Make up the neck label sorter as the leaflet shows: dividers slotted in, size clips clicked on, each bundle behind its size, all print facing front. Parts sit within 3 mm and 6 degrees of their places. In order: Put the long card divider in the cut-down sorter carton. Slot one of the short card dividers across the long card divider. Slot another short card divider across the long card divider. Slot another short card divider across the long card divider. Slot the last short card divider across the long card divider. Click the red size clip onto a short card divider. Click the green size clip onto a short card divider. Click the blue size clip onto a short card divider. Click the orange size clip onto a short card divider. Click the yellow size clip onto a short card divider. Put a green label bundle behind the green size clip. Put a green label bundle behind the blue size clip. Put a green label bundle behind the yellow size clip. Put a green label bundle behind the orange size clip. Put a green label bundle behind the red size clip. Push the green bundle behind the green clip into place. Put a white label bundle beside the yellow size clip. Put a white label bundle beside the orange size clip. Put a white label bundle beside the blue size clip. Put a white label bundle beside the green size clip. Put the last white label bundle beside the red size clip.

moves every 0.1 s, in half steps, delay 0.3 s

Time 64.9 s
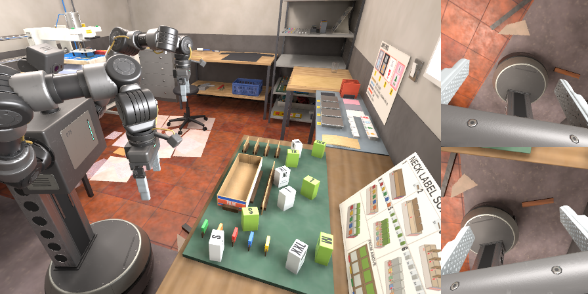C531 R454604376500600500501500400110e392538362 L461590513500600500501500400110e399533527

hold
R500498500 L500498500
R500490500e500490500 L500490500e500490500
R500480500e500480500 L500480500e501480502
R498470501e499470498 L498470501e501470502
R498464501e499464498 L498464501e501464502
R500454500e499456503 L500454500e498456496
R500444500e499450507 L500444500e497452486
R500444500e499450507 L500444500e496452484
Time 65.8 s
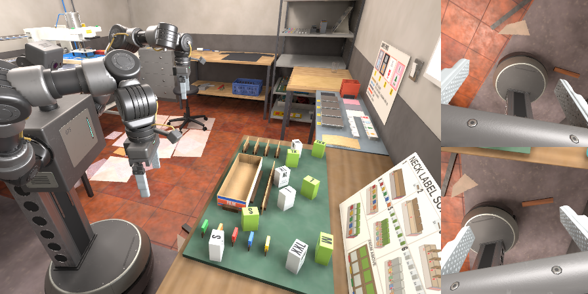C531 R454599376500600500501500400110e392533362 L461586513500600500501500400110e399528527

R500450500e499454503 L500450500e498454492
R500456500e500456500 L500456500e500456500
R500456500e500456500 L500456500e500456500
R500454500e500456500 L500454500e501456497
R500454500e499454498 L500454500e501454502
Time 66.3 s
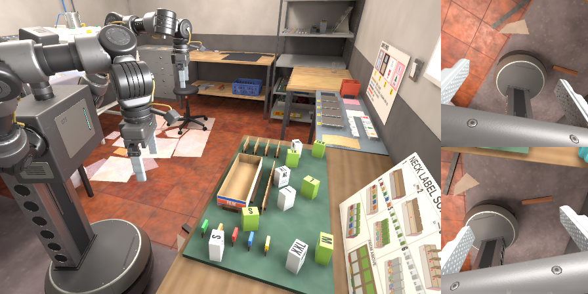C531 R454587376500600500501500400110e392521363 L461573513500600500501500400110e398516525

R498456501e499454498 L500454500e501454502
R500454500e500454500 L500454500e500454500
R500454500e500454500 L501454502e500454500
R500452500e500454500 L500454500e500454500
R500454500e499454498 L498454501e501454502
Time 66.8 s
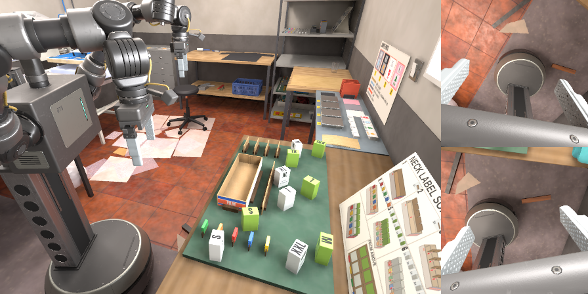C531 R453575376500600500501500400110e392509363 L461561513500600500501500400110e398505525

R500452500e500454500 L498452501e500454500
R498456501e501456497 L500456500e501456502
R500454500e500454500 L500454500e500454500
R500454500e500454500 L500454500e500454500
R500454500e500454500 L500454500e500454500
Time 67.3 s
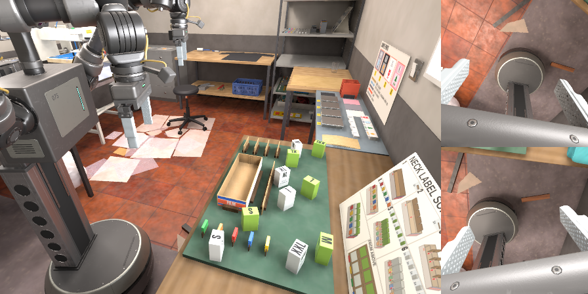C531 R454564375500600500501500400110e392498363 L460550513500600500501500400110e398494525

R498452501e500454500 L500454500e499454498
R500454500e500454500 L500454500e501454502
R500456500e500454500 L498454501e500454504
R500456500e500454500 L500454500e501454502
R500454500e500454500 L500454500e500454500
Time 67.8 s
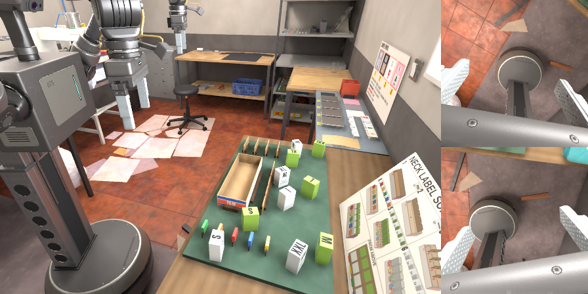C531 R454552376500600500501500400110e392487363 L461539513500600500501500400110e398482525

R500452500e500454500 L500454500e500454500
R500458500e500458496 L498458501e502456508
R498468501e502460490 L498468501e505458518
R500476500e501470493 L500476500e504468516
R500486500e500484496 L501488502e502482508
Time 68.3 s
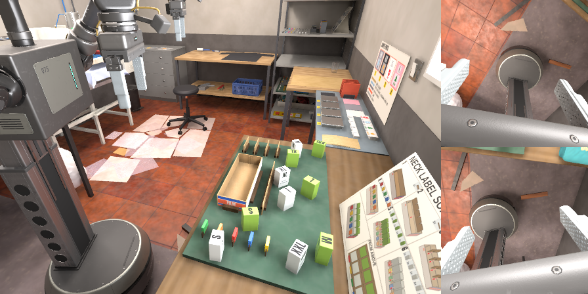C531 R454541375500600500501500400110e392475363 L461527513500600500501500400110e398471525

hold
L500498500
hold
R498498501
hold
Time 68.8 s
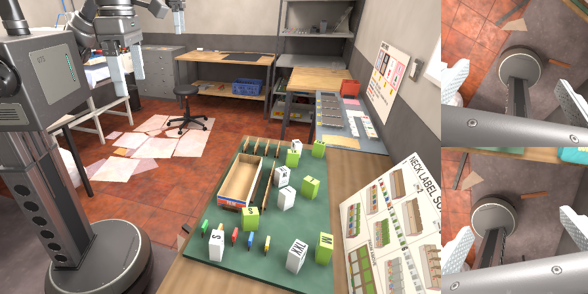C531 R454537375500600500501500400110e392472362 L461524513500600500501500400110e399467528

B500500501
B500500510
B500500526
R502500504 L500500504 B500500544
B500500558
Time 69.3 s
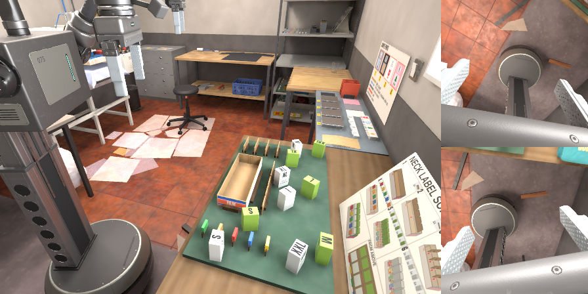C531 R454537376500600500501500400110e393471362 L460523513500600500501500400110e398467528

R501498511 B500500566
L497500508 B500500567
R499498503 B500500558
B500500547
L500498491 B500500530
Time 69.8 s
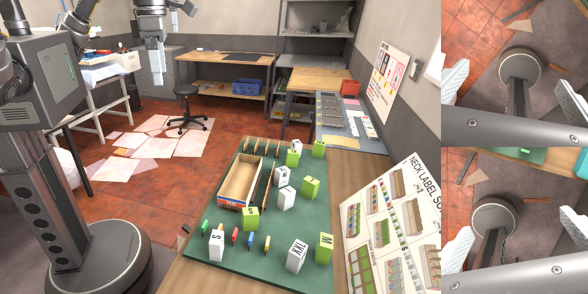C531 R468537402500600500519500402110e412472378 L450524538500600500519500402110e384467542

R498500492 L503498492
B505500494
L502498495 B513500481
B521499470
R508504498 L510504497 B529499460
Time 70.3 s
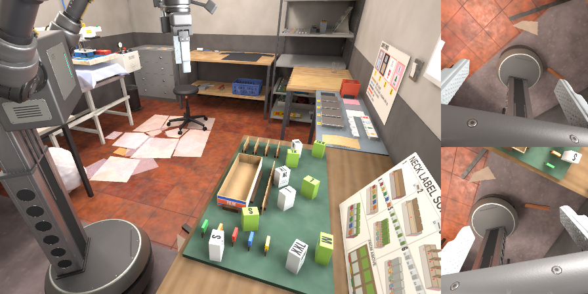C531 R474537419500600500530500405110e420472387 L440523552500600500530500405110e378467547

R507504496 B536498450
B542498442
B547497434
L500498496 B552497428
R500500496 B556496422
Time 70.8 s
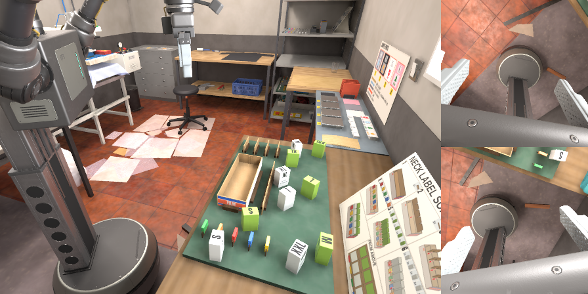C531 R480537402500600500517500401110e422472376 L464523539500600500517500401110e405467541

L504500495 B558496420
B560495417
B560495417
B558495420
B556496423
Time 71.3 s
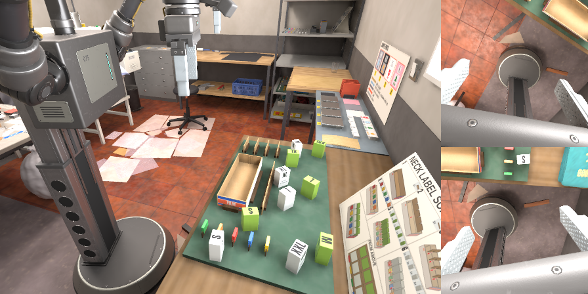C531 R485537366500600500490500401110e422472357 L507523502500600500490500401110e452467519

B553496428
B549497434
B543497440
R497498504 B538498448
L495498503 B530498458
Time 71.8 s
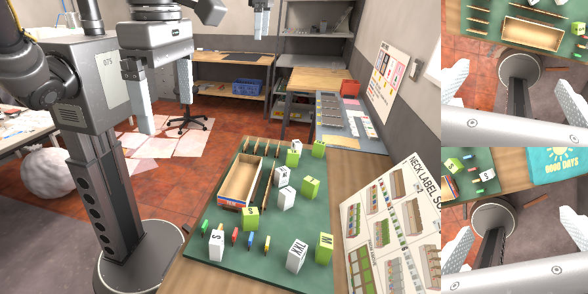C531 R479537329500600500462500407110e417472339 L539523454500600500462500407110e489467487

L494496505 B523499470
R497496506 B515499479
R499496507
R502496508 L500498509
hold
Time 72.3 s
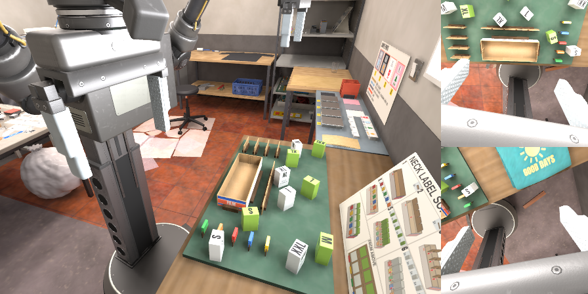C531 R472538310500600500448500414110e412472330 L550523423500600500448500414110e505467468

hold
hold
L500502496
hold
hold
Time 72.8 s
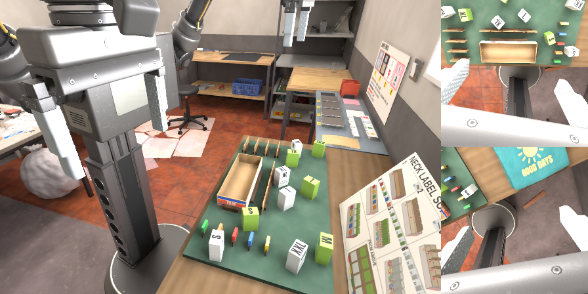C531 R472537310500600500448500415110e413472330 L550523423500600500448500415110e505467468

hold
hold
hold
L500516500500504500460
L499534503500510500460e523498535
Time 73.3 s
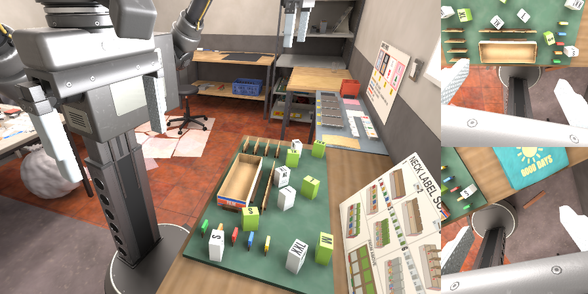C531 R472537310500600500448500415110e412472330 L550523423500600500448500415110e505467468

L499564507500520500460e535502558
L498588510500530500460e549512563
L497606511498536501460e567534559
L496614509498538501460
L497616508498538501467
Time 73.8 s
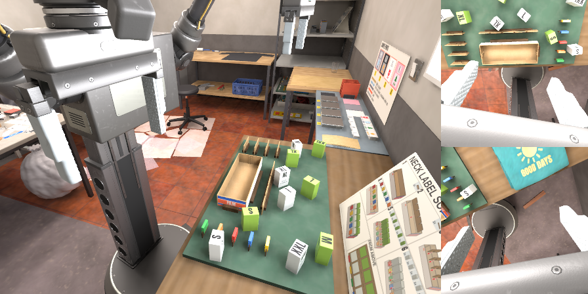C531 R472537310500600500448500415110e412472330 L550532423500600501440500420075e512468477

L497616508500536500500
L496616509500536500500e561560518
L496614509500538500500e557564510
L497614511500538500500e551562507
L497616511500538500500
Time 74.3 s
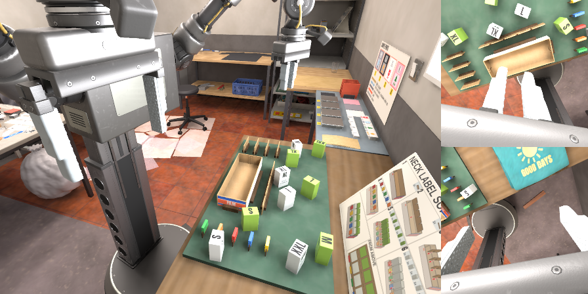C531 R472537310500600500448500415110e412472330 L550560426500600500418500443020e528480485

L496614509500538500500
L496614509498538501500e545578499
L496614509498536501500e545586499
L497616511500536500500
L498614510499538498500e532584492
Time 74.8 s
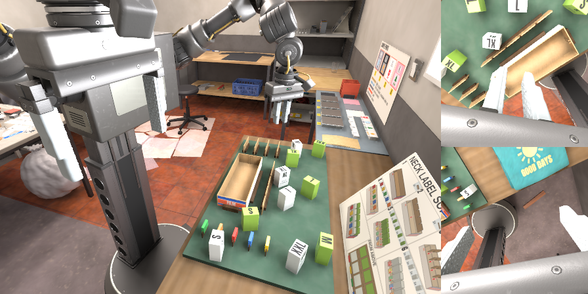C531 R472537310500600500448500415110e412472330 L549589428500600501404500472020e539496484

L497616511499538498500e530592493
L497616511500536500500e525588491
L496614509500536500500e519582488
L497612508500536500500e516592492
L497602508499534498500
